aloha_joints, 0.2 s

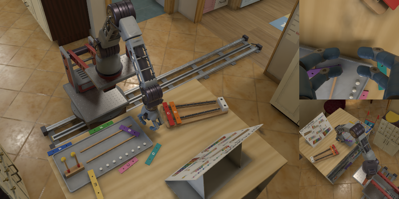R joints 5 30 105 1 47 -23, 836 -46 68, -4 1 -100, 95 30 -3, 27, tips 18 -21 130, 18 21 130, -18 21 131, -18 -20 131. Torso joints 333. Base. Camera 1509 -539 1204, -54 39 -75, 56 83 2
[0.090, 0.532, 1.832, 0.012, 0.819, -0.403, 0.21, 0.018, -0.021, 0.130, 0.018, 0.021, 0.130, -0.018, 0.021, 0.131, -0.018, -0.020, 0.131, 0.333, 0.000, 0.000, 0.000]

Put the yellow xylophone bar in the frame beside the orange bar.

[0.190, 0.583, 1.737, -0.010, 0.883, -0.109, 0.21, 0.018, -0.021, 0.130, 0.018, 0.021, 0.130, -0.018, 0.021, 0.130, -0.018, -0.020, 0.131, 0.333, 0.000, 0.000, 0.000]
